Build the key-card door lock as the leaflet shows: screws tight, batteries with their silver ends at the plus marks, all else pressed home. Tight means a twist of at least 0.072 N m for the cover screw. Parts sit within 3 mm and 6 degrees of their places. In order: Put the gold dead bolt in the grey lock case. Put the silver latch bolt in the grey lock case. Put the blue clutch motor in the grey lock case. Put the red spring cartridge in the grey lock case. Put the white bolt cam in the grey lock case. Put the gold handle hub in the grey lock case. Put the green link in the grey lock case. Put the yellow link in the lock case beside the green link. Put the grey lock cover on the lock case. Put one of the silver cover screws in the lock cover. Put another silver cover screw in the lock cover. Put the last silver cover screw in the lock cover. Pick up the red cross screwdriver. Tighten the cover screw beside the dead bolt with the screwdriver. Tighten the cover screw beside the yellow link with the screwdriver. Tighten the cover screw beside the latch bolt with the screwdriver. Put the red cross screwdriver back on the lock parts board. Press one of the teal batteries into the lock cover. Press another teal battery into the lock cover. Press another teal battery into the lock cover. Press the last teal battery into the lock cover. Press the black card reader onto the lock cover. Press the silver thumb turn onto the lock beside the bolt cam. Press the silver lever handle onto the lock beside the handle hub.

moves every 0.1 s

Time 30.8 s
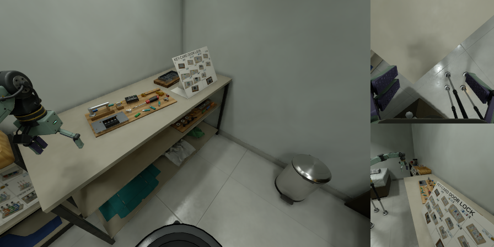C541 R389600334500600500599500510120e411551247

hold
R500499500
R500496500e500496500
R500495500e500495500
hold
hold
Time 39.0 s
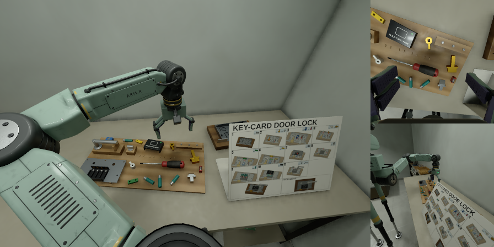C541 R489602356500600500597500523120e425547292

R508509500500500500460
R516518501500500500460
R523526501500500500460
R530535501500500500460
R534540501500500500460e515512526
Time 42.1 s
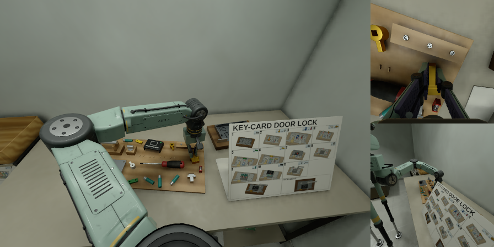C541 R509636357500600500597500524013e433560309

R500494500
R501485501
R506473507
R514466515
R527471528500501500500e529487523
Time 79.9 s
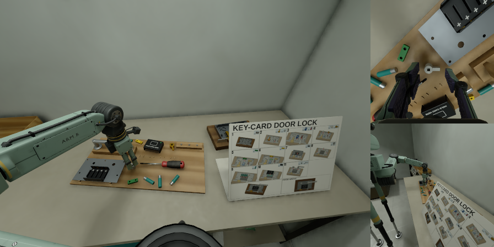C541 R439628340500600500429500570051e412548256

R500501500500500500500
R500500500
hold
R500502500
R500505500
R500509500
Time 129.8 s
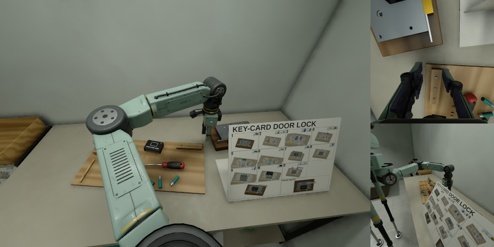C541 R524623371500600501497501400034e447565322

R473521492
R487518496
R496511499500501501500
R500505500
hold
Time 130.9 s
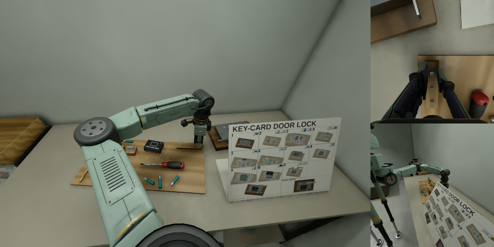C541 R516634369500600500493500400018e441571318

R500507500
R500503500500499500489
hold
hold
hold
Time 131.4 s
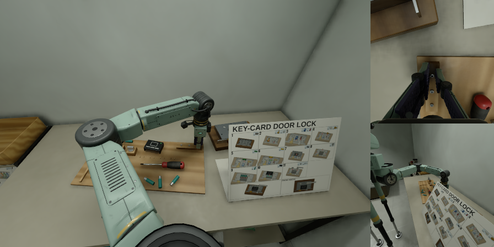C541 R516635369500600500494500400009e441572318

hold
hold
R500500500500501500497
R500495500
R501487500
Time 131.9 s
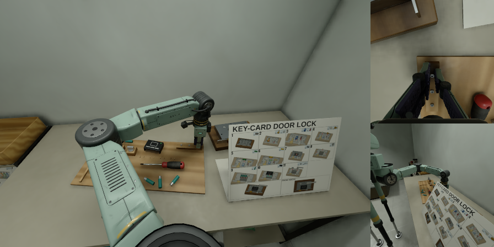C541 R516635369500600500493500400008e441572318

R504475502e503485501
R511468505500499500500e509481505
R527470511500494500500e525483516
R542479517500489500500e538490524
R551486521500487500500e547493527
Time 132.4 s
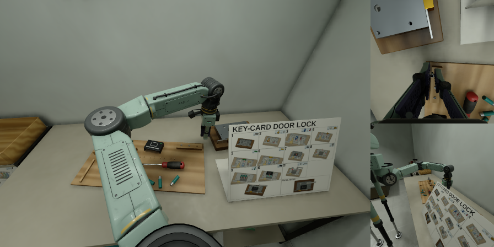C541 R526622373500600500501500400008e451564324

R554490521500486500500e551493525
R548496519500488500500e547496520
R538503516500491500500e537502514
R523509510501494499500e521505508
R509512504
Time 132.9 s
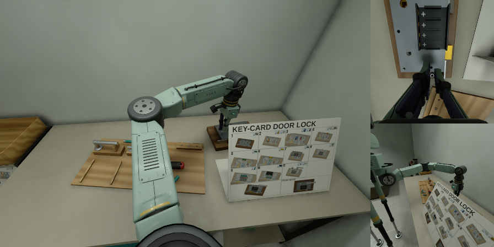C541 R548621382500600499519499402008e472564334

R501508501
hold
hold
R499504500
R499508501500501500500
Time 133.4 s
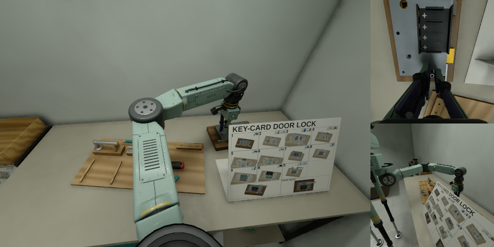C541 R549623382500600500520500402008e472565334

R499510501
R500508500
hold
R500502500
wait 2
R500502500500500500507
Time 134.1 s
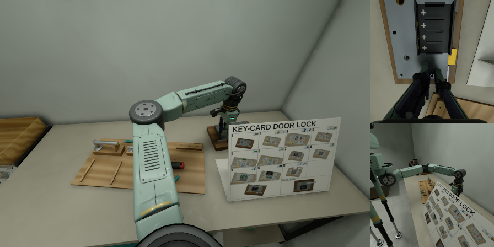C541 R549626382500600500519500402008e472567334

hold
hold
hold
R500496500
R500491500
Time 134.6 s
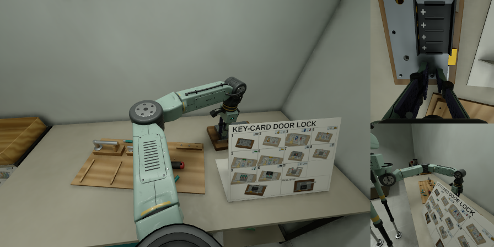C541 R548626382500600500519500402015e472567334

R497483499
R493474498
R480475494500502500500
R464488489500507500500e466493486
R451503486499510501503e455498480
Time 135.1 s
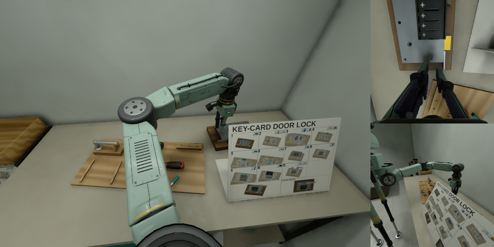C541 R540617379500600501515501401015e464563331

R445510484499510501503e452505477
R446513484499510500500e454509475
R446514484499510500500e454510471
R451517485499509500500e462509473
R462520489500507500500
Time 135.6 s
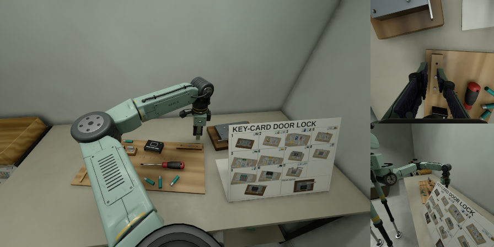C541 R513623371501600500497500400018e440566317

R476520493500504501500
R489517496
R497511499
hold
hold
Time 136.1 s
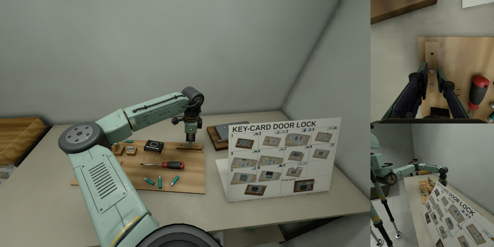C541 R506630369500600500493500400018e435570313

hold
R500506500
R500511500
R500513500
R500511500
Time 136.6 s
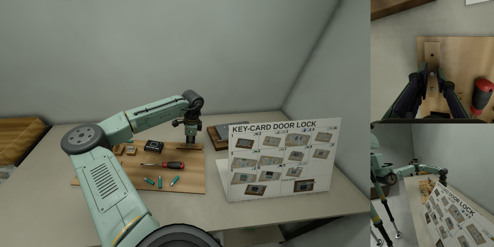C541 R506635369500600500493500400018e435572313

R500507500
R500503500500500500488
hold
hold
hold
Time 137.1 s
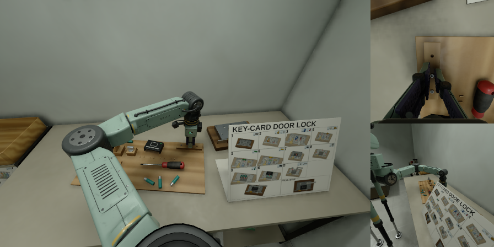C541 R506636369500600500493500400009e435574313

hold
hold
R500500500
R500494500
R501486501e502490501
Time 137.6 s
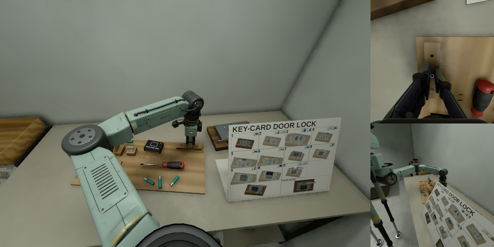C541 R506634369500600500493500400008e435573313

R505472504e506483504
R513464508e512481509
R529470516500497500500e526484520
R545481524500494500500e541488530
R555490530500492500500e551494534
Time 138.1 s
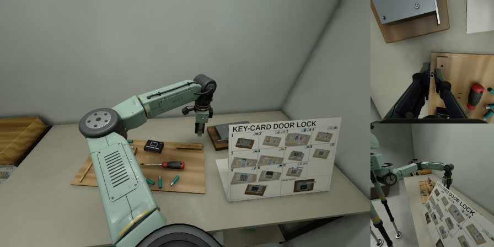C541 R520620377500600500499500400009e446565321

R558494532500492500500e556497532
R558496532500493500500e559499528
R557496532501493500500e561499523
R557496532501492500500e566499519
R557496531501493500500e568500513
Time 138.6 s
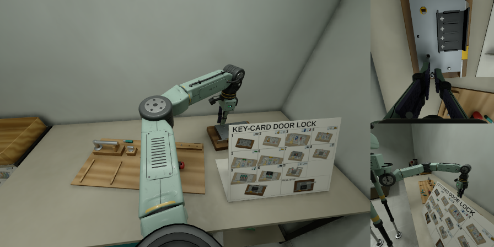C541 R551618394500600498513498401009e479564335

R550501528502494500500e562502507
R540507523502494500500e554505503
R524513515
R510514507
R501510502
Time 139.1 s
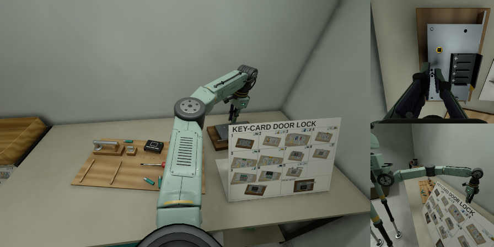C541 R565622402500600499519499402008e503567337

R500504501
hold
hold
R499503501
R499505501500499499500
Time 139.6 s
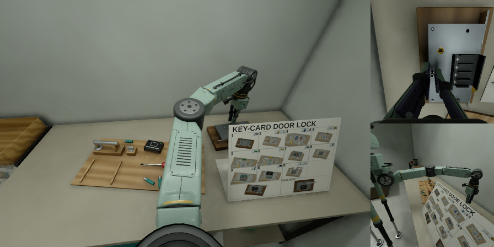C541 R565624402500600500519500402008e502568338

R499506501
R500506500
R501506500
R500506500
R500503500
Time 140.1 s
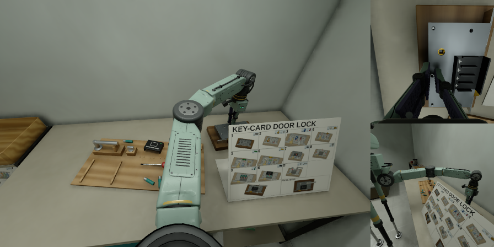C541 R565626402500600500520500402008e502569338

hold
hold
R500500501500500500507
hold
hold
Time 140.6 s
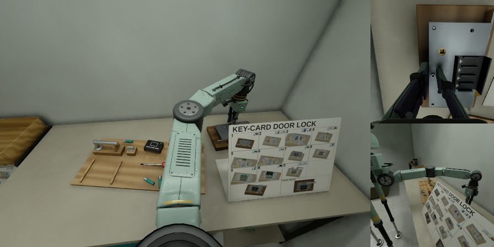C541 R565626403500600500520500402015e502569338

hold
R500497500
R500491500
R497482498
R491471495
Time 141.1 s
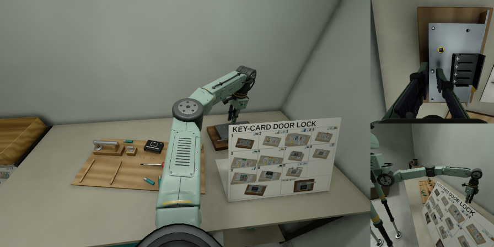C541 R564621402500600500520500402015e502568338

R477473489500502500500
R460486482500505501500e449489496
R448500477500506500503e436495493
R444506475499506500503e434502488
R444509473499507500500e436504483
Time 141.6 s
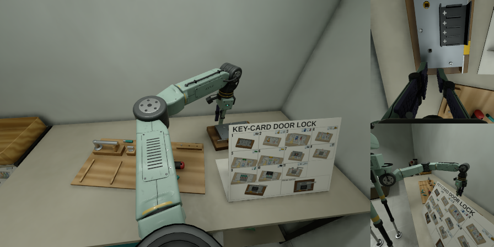C541 R541617392500600501511501401018e475564334

R443510473499507500500e439505479
R444510473499506500500e444505476
R444509474498506500500e448506473
R444509473498507500500e450505469
R443510473499507501500e452507466
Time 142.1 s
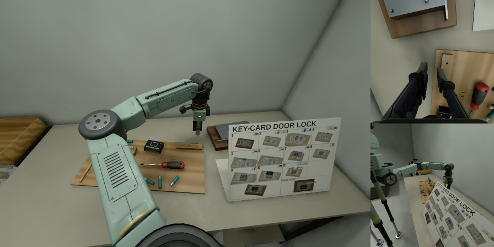C541 R512622378501600501499501400018e445566321

R449512476499506501500e459508467
R457516480499504500500e468508471
R471518487499503500500
R486516494
R496512498
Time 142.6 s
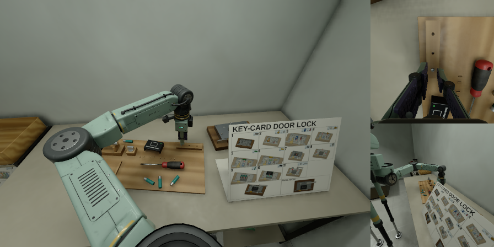C541 R496629370500600501493501400018e430570308

hold
hold
hold
R500506500
R500511500
R500514500
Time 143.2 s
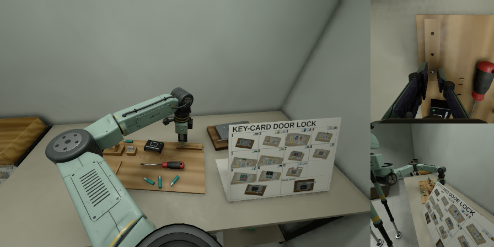C541 R496632370500600500493500400018e430573308

R500512500
R500508499
R500502500500500500488
hold
R500501500
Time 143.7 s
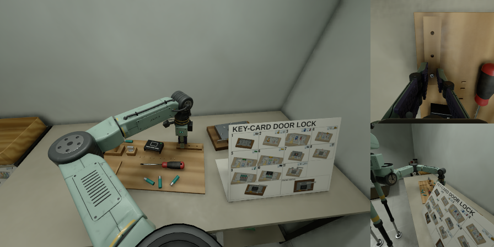C541 R496635370500600500493500400014e430574308

hold
hold
hold
R500500500500500500497
R500494500
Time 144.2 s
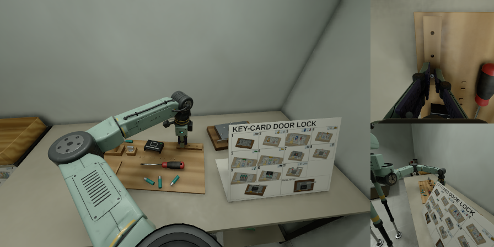C541 R496636370500600500493500400008e430574308

R501486500
R506473501e505483504
R515465503
R533470508500498500500
R549483511500495500500e534488530
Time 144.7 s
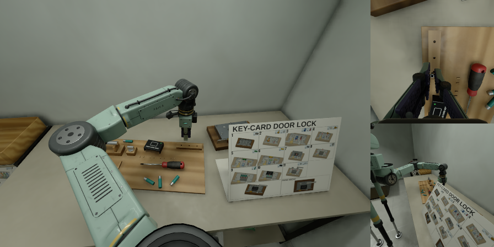C541 R503622372500600500494500400008e435568312

R561492513499494500500e543492535
R564495514500494500500e550495536
R565497514500495500500e550497531
R565497514501495500500e554496528
R565496514501495500500e556497524
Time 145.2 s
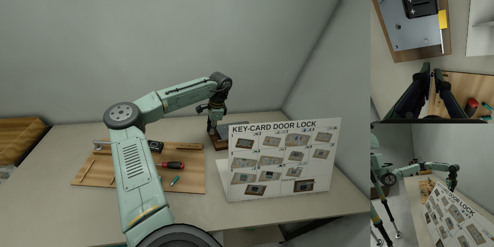C541 R535620379500600499504499400008e461565329

R566496514501494499500e559499521
R563497514501494499500e559499516
R564498514501495499500e563500512
R563497515501495500500e567500507
R563497514501495500500e570500502
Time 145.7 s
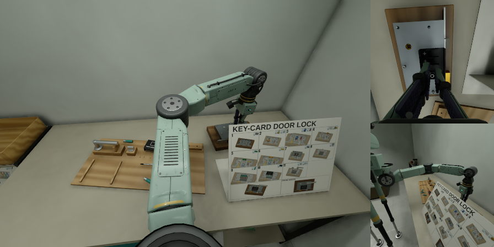C541 R570618386500600499514499401008e495564337

R555502512501495500500e564502497
R545508511501496499500
R527513508
R511514504
R502510502
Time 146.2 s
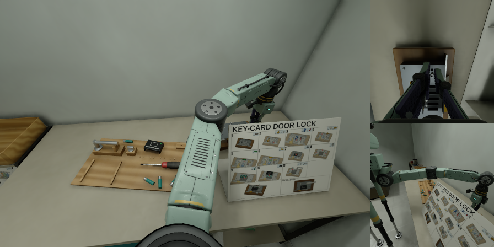C541 R589622390500600499519499402008e518567335

hold
R499501500501500500500
hold
hold
R500502500
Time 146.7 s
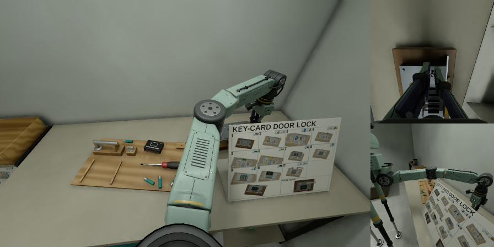C541 R589623390500600500519500402008e517568336

R500505499
R499506499
R499506500
R500506500
R500506500
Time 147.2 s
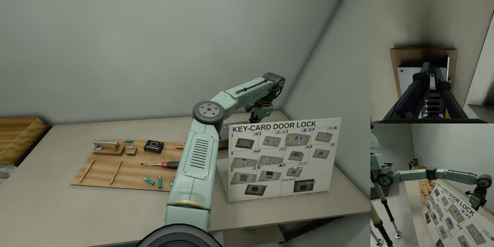C541 R589626390500600500520500402008e517569336

hold
R500501500
hold
hold
R500500499500501500507
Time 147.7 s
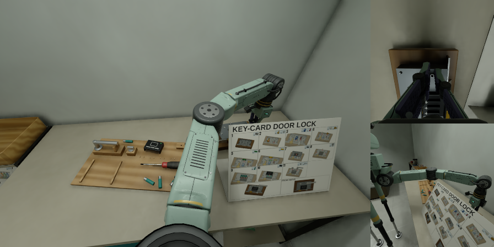C541 R589626390500600500519500402008e517570336

hold
R500500500500500500500
hold
R500497500
R500491500
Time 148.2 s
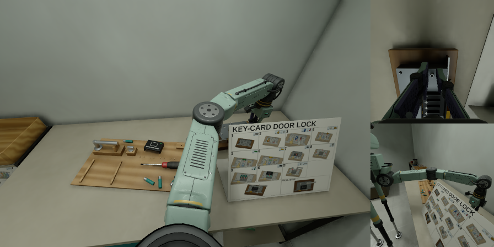C541 R589626390500600500519500402015e517570336

R497481499
R491471497
R476472493500501500500
R459483489500503500500e450489505
R446496486499504500524e436494503
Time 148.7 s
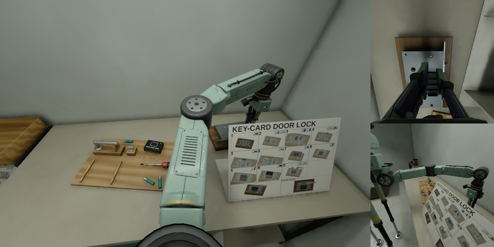C541 R580615387500600501517501401015e505564337

R440502484499504500500e433497499
R440505482499504500500e434502494
R442506481499504501500e440503490
R442506480499504501500e440504485
R442505478499504500500e441505481
